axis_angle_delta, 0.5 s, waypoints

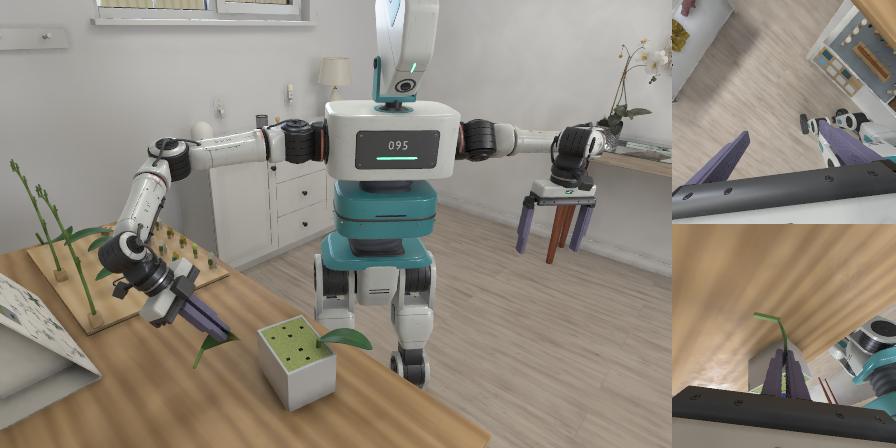R 415 -411 116, -9 58 -81, -92 26 29, 7. L 278 361 218, 0 0 -100, 0 -100 0, 128. Base. Camera 1150 -257 713, -90 10 -43, 10 99 2

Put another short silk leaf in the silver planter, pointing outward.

right position: -0.3 -0.2 0.0; rotation: -0.19 -0.81 -0.56 0.3; gripper: 0.0
left position: 0.0 -0.1 0.0; rotation: 0.64 -0.44 -0.63 0.1
base: 2.4 0.0 2.8
